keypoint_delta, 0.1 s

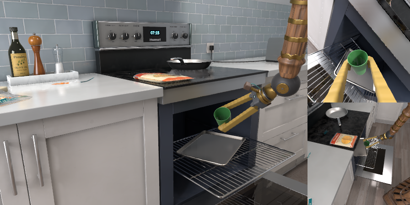R 314 351 1069, -52 61 60, 12 -64 75, 72. Camera 575, -1 24 97, 100 3 0

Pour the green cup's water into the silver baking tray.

R483457460485487492495517485
